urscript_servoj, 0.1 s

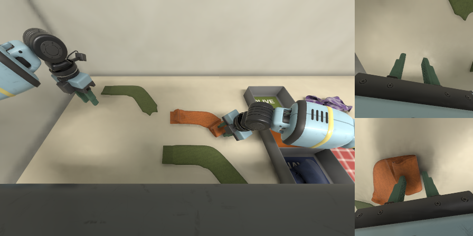R joints 91 55 -92 116 57 -59 125, 474 -213 828, 31 21 -93, -79 -50 -37, 37. L joints 103 56 -77 95 86 -95 19, 523 344 974, 1 -1 -100, -33 -94 1, 36. Torso joints 443. Base. Head 0 54. Camera 166 0 1346, 59 0 -81, 0 -100 0
servoj([1.5798, 0.9650, -1.6110, 2.0249, 0.9995, -1.0292, 2.1895]) # right
rq_move(170) # right
servoj([1.8055, 0.9737, -1.3432, 1.6515, 1.4927, -1.6634, 0.3237]) # left
rq_move(171) # left
set_torso([0.443])
set_base([0.000, 0.000, 0.0000])
set_head([0.0005, 0.9404])

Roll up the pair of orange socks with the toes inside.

servoj([1.5758, 0.9643, -1.6121, 2.0222, 0.9960, -1.0265, 2.1892]) # right
set_base([0.000, 0.000, 0.0002])
